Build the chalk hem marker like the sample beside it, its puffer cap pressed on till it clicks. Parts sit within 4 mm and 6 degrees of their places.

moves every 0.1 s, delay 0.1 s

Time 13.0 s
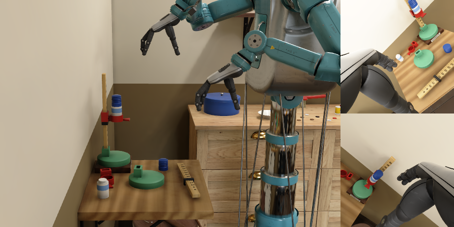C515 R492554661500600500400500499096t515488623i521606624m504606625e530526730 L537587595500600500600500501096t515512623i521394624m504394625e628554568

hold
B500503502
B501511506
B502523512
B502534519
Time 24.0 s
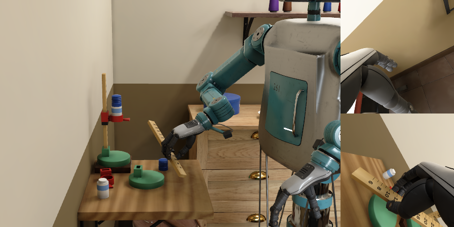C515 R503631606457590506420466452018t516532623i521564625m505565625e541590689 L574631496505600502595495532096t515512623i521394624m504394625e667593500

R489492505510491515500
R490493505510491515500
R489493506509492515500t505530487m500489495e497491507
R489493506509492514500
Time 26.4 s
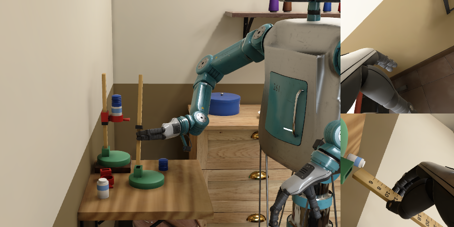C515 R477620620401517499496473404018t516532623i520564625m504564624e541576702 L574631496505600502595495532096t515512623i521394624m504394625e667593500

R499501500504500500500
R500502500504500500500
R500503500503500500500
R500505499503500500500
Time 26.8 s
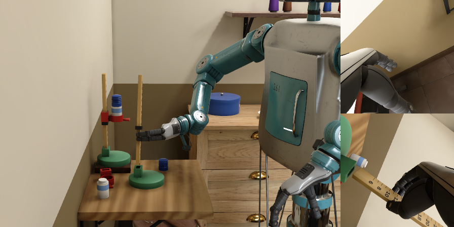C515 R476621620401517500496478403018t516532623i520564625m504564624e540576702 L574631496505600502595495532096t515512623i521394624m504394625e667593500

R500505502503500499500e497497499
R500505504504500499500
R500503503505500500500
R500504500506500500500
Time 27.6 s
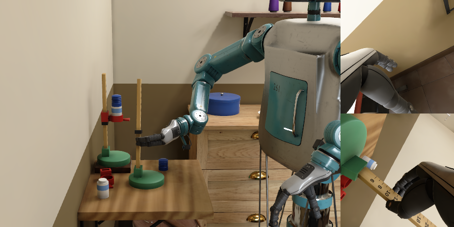C515 R476624619402518503496495400018t517532623i519565625m504564624e538575700 L574631496505600502595495532096t515512623i521394624m504394625e667593500

R500504491508500500500t499529487
R500503492506500500500
R500501495
hold
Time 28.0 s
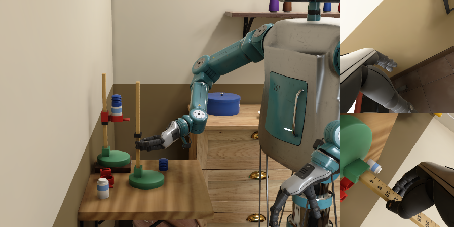C515 R476625615402518505496505400018t515532623i519565625m504565624e536576697 L574631496505600502595495532096t515512623i521394624m504394625e667593500

hold
hold
R500500500501500500500
R500503500
R500507500500500499500
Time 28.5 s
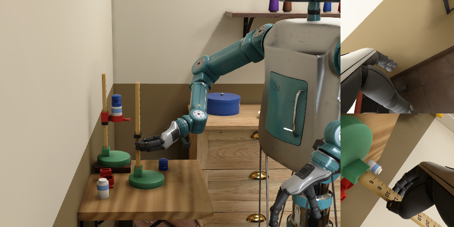C515 R476625615402518505496506400018t515532623i519565625m504565624e536576697 L574631496505600502595495532096t515512623i521394624m504394625e667593500

R500510501
R500510501
R500508500
hold
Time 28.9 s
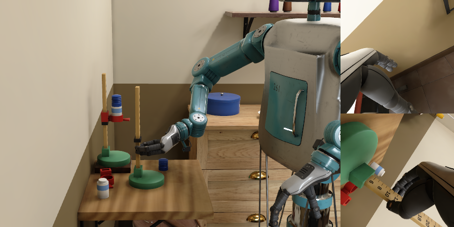C515 R476629615402518505496506400018t515532623i519565625m504565624e536577697 L574631496505600502595495532096t515512623i521394624m504394625e667593500

R500501501500500500500
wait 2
R500501500500500500500t500515495i501489497m500495498
Rt500499500i500499500m500499500
Ri500501500m500501500
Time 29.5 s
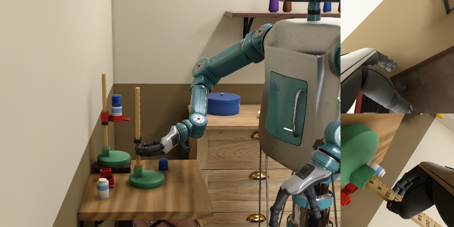C515 R476629615402518505496505400019t515531623i520565625m504565624e536578696 L574631496505600502595495532096t515512623i521394624m504394625e667593500

Rt500499500i499502500m500502500
hold
hold
R505498500500501499500t500492500i500506500m500506500
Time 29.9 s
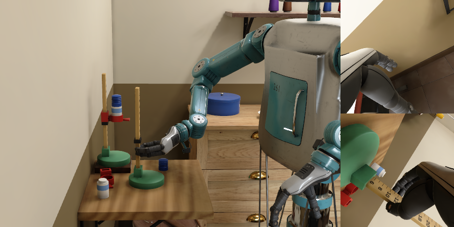C515 R476630615402518505496505400023t515529623i519568625m504567624e536578696 L574631496505600502595495532096t515512623i521394624m504394625e667593500

R513496499499503499500t500484501i501513500m500512501
R524494496497507497500t500481501i502517500m500517501
R534491493495511495500i502511500m500512500
R536489489495513493500e500514487
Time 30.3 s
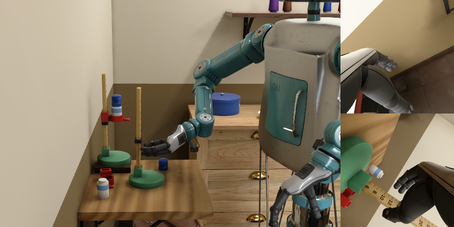C515 R483628614403522511489503401053t515514624i520582625m504581625e537579696 L574631496505600501595495532096t515512623i521394624m504394625e667593500

R531488484495514493500
R517490479495514493500
R499495475495513493500
R483499475494514493500
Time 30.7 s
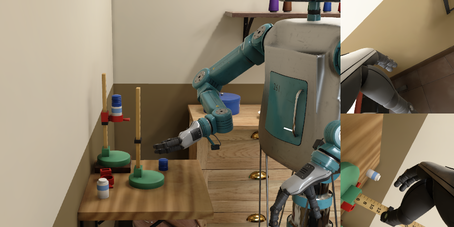C515 R493624606411535530467497406060t515509624i521584625m504584625e536589685 L574631496505600501595495532096t515512623i521394624m504394625e667593500

R472502477494515492500
R466504481494516491500e488506463
R464506484493516491500e489503465
R463507488493516492500e491502468
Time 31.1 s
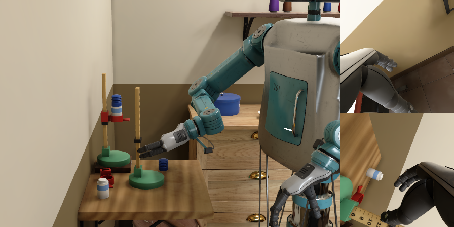C515 R480626598425549545446494416060t515509624i521584625m504584625e531592669 L574631496505600501595495532096t515512623i521394624m504394625e667593500

R462507493493516492500e492500470
R461506498493516492500
R460506502493516491500
R461509509493516491500
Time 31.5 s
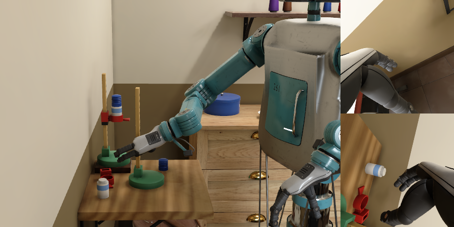C515 R464630598445562556426495433060t515509624i521584625m504584625e528592657 L574631496505600501595495532096t515512623i521394624m504394625e667593500

R463513517494516492500
R470520520494515492500
R478526518494513493500
R486527514496509495500
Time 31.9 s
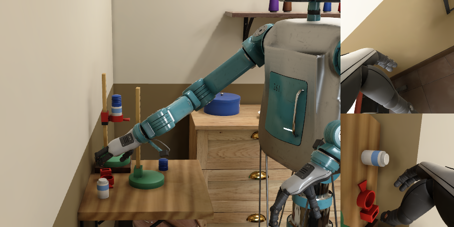C515 R452638605466572560412499452060t515509624i521584625m504584625e526590650 L574631496505600501595495532096t515512623i521394624m504394625e667593500

R493523509498505498500
R498515505
hold
hold
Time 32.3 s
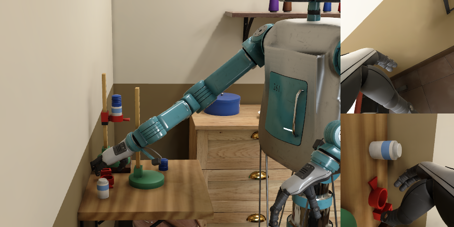C515 R451645608470574560410500456060t515509624i521584625m504584625e527591648 L574631496505600501595495532096t515512623i521394624m504394625e667593500

hold
hold
hold
hold
hold
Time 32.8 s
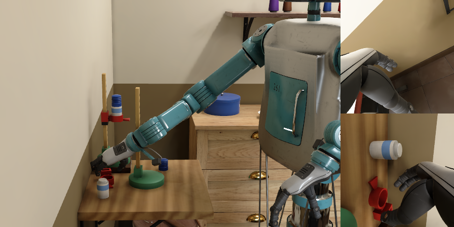C515 R451645608470574560410500456060t515509624i521584625m504584625e527591648 L574631496505600502595495532096t515512623i521394624m504394625e667593500

hold
hold
hold
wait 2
R499506501
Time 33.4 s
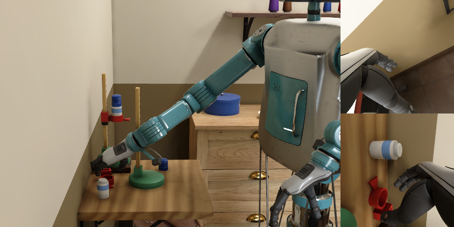C515 R451645608470574560410500456060t515509624i521584625m504584625e527591648 L574631496505600502595495532096t515512623i521394624m504394625e667593500

R499512502t500503500i500497500m501497500
R499516502t500505500i500498500m501499500
R498517502499499500500t501512499i500493500m500497500
R498514503t500502500i500499500m500500501
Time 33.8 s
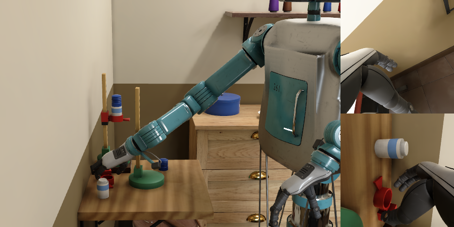C515 R450650609470574560410500456055t515513624i521582625m504583625e528593646 L574631496505600501595495532096t515512623i521394624m504394625e667593500

R499510503t500508500i500494500m500496500
R500505501t500500501i500498500m500498500
R500502500t500506500i500492500m500493500
Ri500495500m500489500
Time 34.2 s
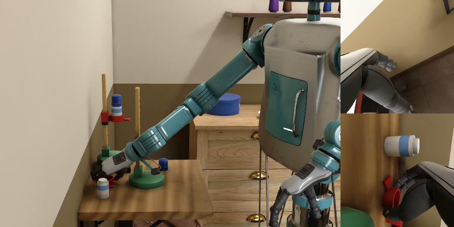C515 R450654609470574559411500455045t515519625i521577625m504580625e529593646 L574631496505600501595495532096t515512623i521394624m504394625e667593500

R500499500t500501500i500499500m500492500
R500495500t501515497i500491498m500499499
R500489500t502530492i500483496m500497498e495495505
R500483500t503533489i499481495m500494497
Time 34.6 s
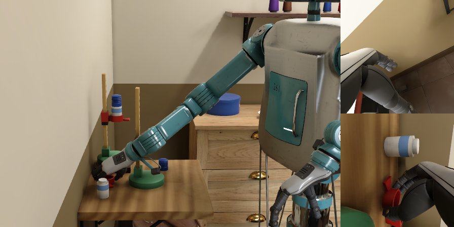C515 R450653609470575559411500455039t515520624i521574625m504575625e528592647 L574631496505600502595495532096t515512623i521394624m504394625e667593500

R500479500t503533489i499478494m500489497
R500482501i499477494
R500487500t503532489i499476494m501488497
R500493500t504534488i499475493
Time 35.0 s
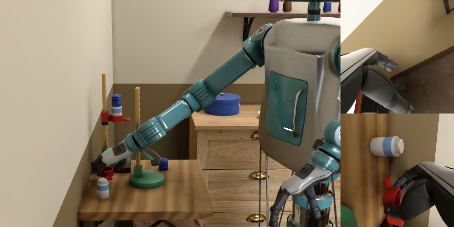C515 R450645610469575559411499455037t515523624i521574625m504576625e527591650 L574631496505600502595495532096t515512623i521394624m504394625e667593500

hold
Rt504535487
Rt504536486i499474492m500488496
R500499499
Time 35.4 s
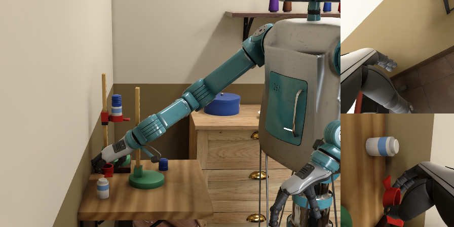C515 R450644610470575559411499455037t515522624i522574625m504575625e527590650 L574631496505600502595495532096t515512623i521394624m504394625e667593500

R500491498500499500500
R500482495500497500500
R501471488500493500500
R504463479500489499500
